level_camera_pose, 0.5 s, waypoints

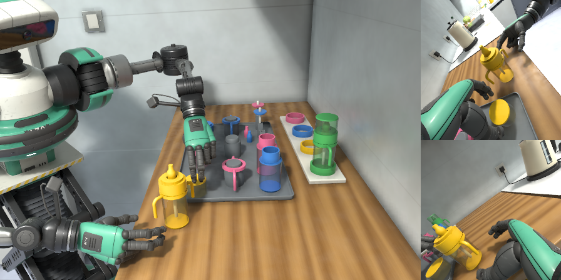R -164 470 614, 62 34 71, 76 0 -65, 74, tips 15 2 124, 24 91 125, 6 92 125, -10 40 66, -21 39 60. L -64 444 807, 0 100 0, -18 0 98, 65, tips 15 -7 124, 24 -87 125, 7 -87 125, -10 -40 66, -21 -39 59. Base. Camera 516, -2 41 91, 100 5 0
R459617404562534571576500435074t500500500i500500500m500500500r500500500l500500500 L484611452500600500482500598065t500500500i500500500m500500500r500500500l500500500 B500500500

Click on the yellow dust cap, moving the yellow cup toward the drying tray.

R459617403 L484614452501600499482501598065t501500500
